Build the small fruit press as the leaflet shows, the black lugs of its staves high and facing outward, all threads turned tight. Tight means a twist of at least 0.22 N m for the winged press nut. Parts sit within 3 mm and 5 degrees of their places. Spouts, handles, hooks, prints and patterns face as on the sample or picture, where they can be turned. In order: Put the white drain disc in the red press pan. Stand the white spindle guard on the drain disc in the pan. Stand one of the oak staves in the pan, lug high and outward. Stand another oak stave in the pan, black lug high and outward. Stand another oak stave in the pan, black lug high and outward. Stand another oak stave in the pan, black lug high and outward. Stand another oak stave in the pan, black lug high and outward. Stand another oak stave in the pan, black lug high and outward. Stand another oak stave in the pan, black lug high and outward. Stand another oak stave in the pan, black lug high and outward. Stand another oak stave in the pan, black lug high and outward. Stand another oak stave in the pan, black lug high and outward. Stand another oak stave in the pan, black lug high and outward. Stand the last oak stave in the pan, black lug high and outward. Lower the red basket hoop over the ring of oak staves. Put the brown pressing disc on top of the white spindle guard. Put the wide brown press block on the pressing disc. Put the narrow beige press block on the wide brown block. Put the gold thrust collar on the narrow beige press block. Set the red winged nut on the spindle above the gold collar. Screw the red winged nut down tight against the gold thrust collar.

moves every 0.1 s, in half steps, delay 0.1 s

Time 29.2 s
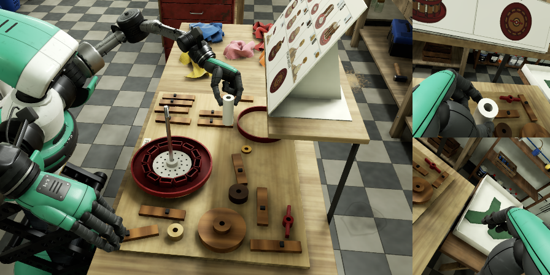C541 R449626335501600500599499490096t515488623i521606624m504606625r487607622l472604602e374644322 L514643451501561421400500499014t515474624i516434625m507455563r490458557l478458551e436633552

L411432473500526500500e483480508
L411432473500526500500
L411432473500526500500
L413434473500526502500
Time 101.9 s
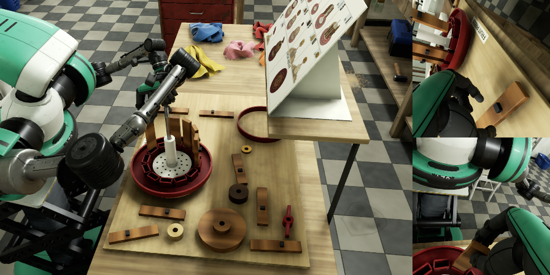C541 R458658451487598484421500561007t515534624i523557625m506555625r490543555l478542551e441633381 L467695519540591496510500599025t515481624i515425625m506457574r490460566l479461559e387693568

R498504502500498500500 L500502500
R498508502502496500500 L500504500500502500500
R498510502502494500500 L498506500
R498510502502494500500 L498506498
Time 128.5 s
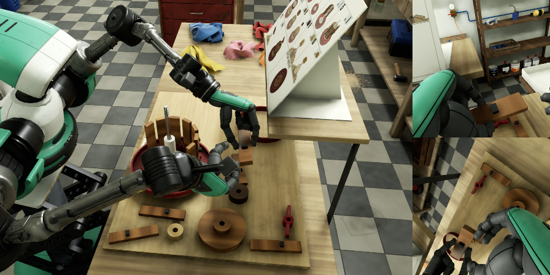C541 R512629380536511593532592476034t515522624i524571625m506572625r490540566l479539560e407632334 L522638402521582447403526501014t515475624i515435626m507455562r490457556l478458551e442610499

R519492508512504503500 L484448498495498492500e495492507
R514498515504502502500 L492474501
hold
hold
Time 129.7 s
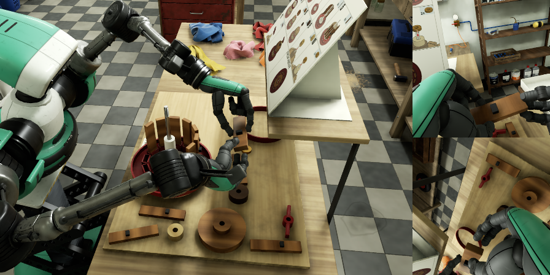C541 R517627384540502591530594484025t515527624i524567625m506567625r490540566l479539560e410633336 L519628401525580445404530499014t515475624i515435626m507455562r490457556l478458551e440608501

R506500519i500496500m500496500
R503500510t500504500i500496500m500496500
Rt500504500i500496500m500496500
R500500500t500504500i500496500m500496500
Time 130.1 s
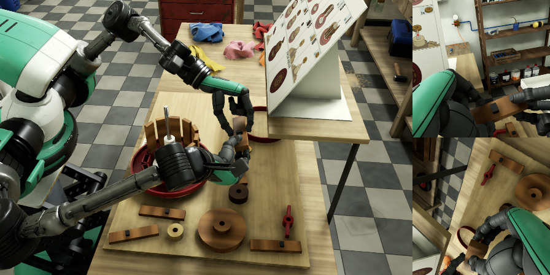C541 R518627388540502591530594484016t515531624i524562625m506562625r490540566l479539560e411633337 L519628401525580445404530499015t516475624i515435626m507455562r490457556l478458551e440608501

Rt500504500i499496500m500496500
Rt500504500i499496500m500496500
Rt500499500i500496500m500496500
Rt500505498i500499499m500499499
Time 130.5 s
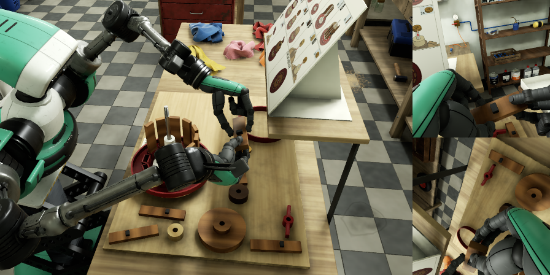C541 R518627388540502591530594484010t515534625i524559625m506559625r490540566l479539560e411633337 L519628401525580445404530499015t516475624i515435626m507455562r490457556l478458551e440608501

Rt501512496i499497498m500497498r500500498l500501498
Rt501518494i499495498m500495497r500500497l501500497 Lt501492498i501508498
Rt501515495l501501497 L500498500t500497499i500503499
Ri499493498m499493497r500500497l501501497 Lt500501500i500499500
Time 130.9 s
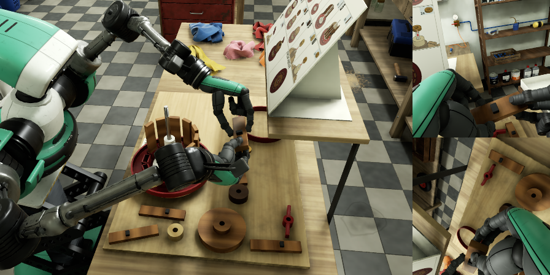C541 R518627388540502591530594484007t515536624i524559625m506559625r491540564l479539557e411633337 L519628401525580445404530499015t516475624i515435626m507455562r490457556l478458551e440608501

Rr500500497 Lt500501500i500498500
Rl500500498 L498494502t500501500i500498500
Rm500493497r500500497l500500498 L495482509t500502500i500498500
R496498502 L490464517t500505500i500494500m500500502r500501501l500501501
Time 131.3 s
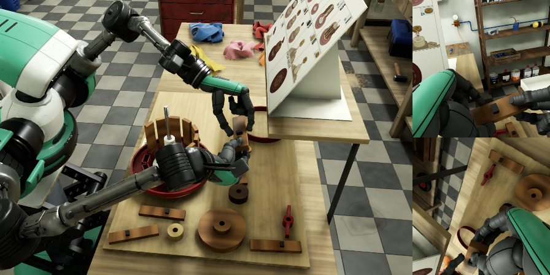C541 R518627388540502591530594484007t515536624i524559625m506559625r491540560l479540555e411633337 L519628401525580445404530499018t516477624i515432626m507455562r490457556l478458551e440608501

R483502510491494495500r499501497l500501498 L489448533500498504500t499505500i500493500m500501506r501503503l500500503
R468504519483488490500 L493440549503496508500t499503500i500495500m500502507r500502506l500501504
R453508529472480483500 L507452568507496513500t499500500m500501507r500501504l501502506e494494523
R442510538466474479500r500501499l500501498 L516478575510496517500m499500506r500500503e498500522
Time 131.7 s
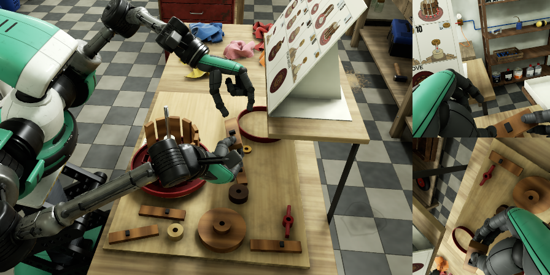C541 R514629390536508593536591479007t515536624i524558625m506559625r490541558l478541552e410633335 L518617409523581447403526498025t515481624i515426626m507457568r490460560l478459554e438606505

R434512541462470478500e468492485 L517524563508496515500r500500502l500501502e505508530
R432514543459468476500 L513566545505496512500m500500503r500500502l500500502e510514537
R430510541459468476500r500501499 L509590531503496508500r500500502e510516537
R428510538459468476500 L507592527503498506500r500500502e510518535
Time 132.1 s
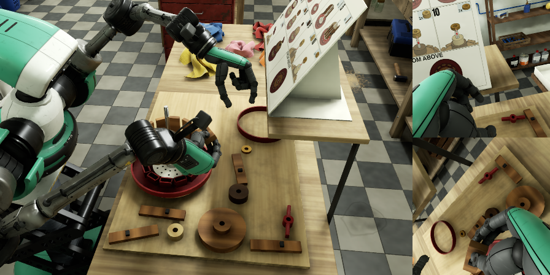C541 R500632399519530593556575465007t515536624i524558625m506559625r490541557l478542551e403632332 L521625421516586451401517496024t515481624i515425626m506457574r490460563l478460558e439607511

R427506532459468476500 L505594528505498506500r500500502e511520531
R427504530459468476500 L507592527505498506500r500500502l501501501e511520527
R427504532460468478500 L507592527503498508500e510520523
R428508538460470478500 L507592527503498508500e510522521
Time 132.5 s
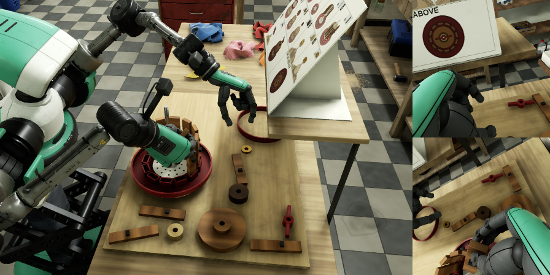C541 R484635405507554584576552460007t515536624i524558625m506559625r490542556l478542551e398631330 L522644427514588454401513495024t515481624i515425626m507457574r490460565l479461560e441611518

R431514551461470476500 L507590531503498508500e510522521
R432524565462470478500 L507592531505498508500
R438530579464470480500 L509590533505496508500
R443534586466472481500 L509590533505496508500
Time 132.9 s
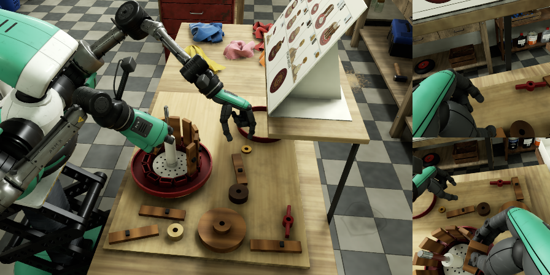C541 R468641418501577563591525468007t515536624i524558625m506559625r490542556l478542551e396628331 L524666434509590456400507493024t515481624i515425626m507457574r490460566l479461560e444617523

R445536590468474481500 L510590535503498508500e511526513
R447536590468476481500e530450539 L508588535503498508500e511524511
R449538586470478483500e533448545 L507584533505498506500e513524507
R456540575474480485500e531452547 L505576528505498506500
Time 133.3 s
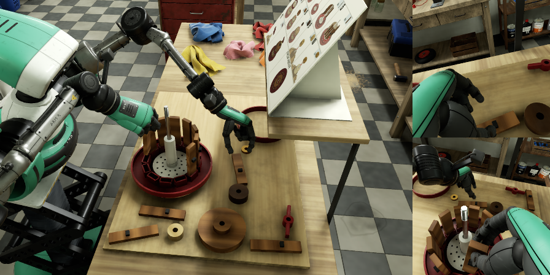C541 R459648433503589546598508479007t515536624i524558625m506559625r490542556l478542551e401622336 L525682440505591458400502492024t515481624i515425626m507457574r490460566l479461560e446621525

R471544547485486490500 L504564516e513532507
R486542522493494495500 L503546506e515536507
R496526504 L500524500e507524509
hold
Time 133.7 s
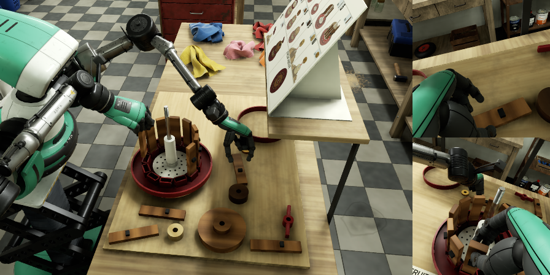C541 R454657442505593537599499487007t515536624i524558625m506559625r490542556l478542551e406615343 L526694443504592460400500491024t515481624i515425626m507457574r490460566l479461560e449628526

hold
hold
hold
Rt502513496i498492498r500501500
R500502498 L500500500
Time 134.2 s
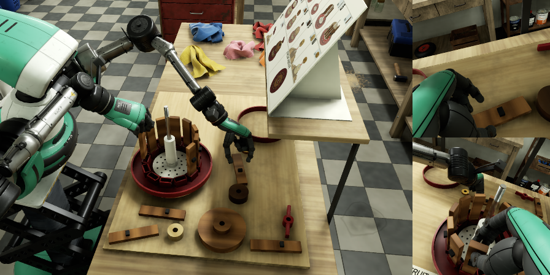C541 R453657441505593537599500487007t515536624i524558625m506559625r490542556l478542551e406615343 L526695443504592460400500491024t515481624i515425626m507457574r490460566l479461560e449629527

R500506498502500498500 L500502500
R500510498504500498500 L500506500
R500510498504500498500 L500506498
R500510498 L500506498
